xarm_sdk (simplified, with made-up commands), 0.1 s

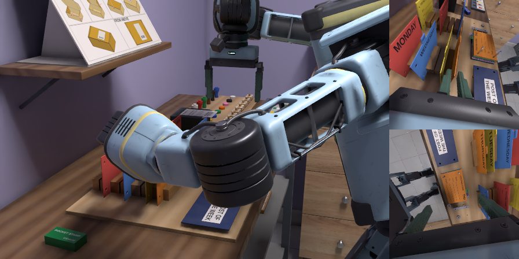R 336 10 1090, 0 0 -100, 100 0 0, 110. L 461 202 951, 0 -76 -65, -100 0 0, 15. Base. Camera 73 1080 1357, 31 -90 -31, -95 -32 0
right.set_servo_cartesian([336.0, 9.5, 1090.4, 180.0, 0.0, 90.3])
right.set_gripper_position(850)
left.set_servo_cartesian([461.3, 201.5, 951.1, 179.7, -49.7, -89.6])
left.set_gripper_position(114)
base.move(0.0, 0.0, 0.0)

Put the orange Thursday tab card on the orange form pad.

left.set_servo_cartesian([462.2, 192.3, 944.1, 180.0, -49.5, -89.7])
